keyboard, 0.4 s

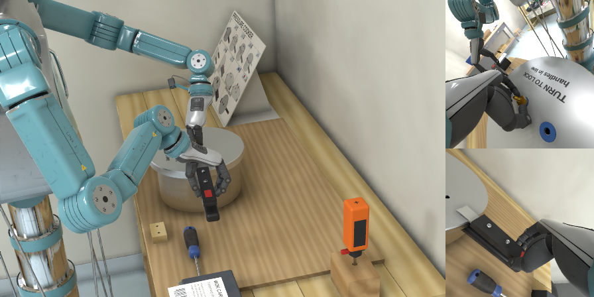R -96 836 1390, 0 100 0, 99 0 15, 27, tips 15 24 125, 21 66 125, 4 66 125. L -129 848 1626, 0 100 0, 8 0 100, 13, tips 17 -28 106, 18 -66 107, 6 -44 63. Base. Camera 994, -3 46 88, 100 7 0

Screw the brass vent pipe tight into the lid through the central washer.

R> x15 L> d1 f1 w3 q33 middle 0 0 5
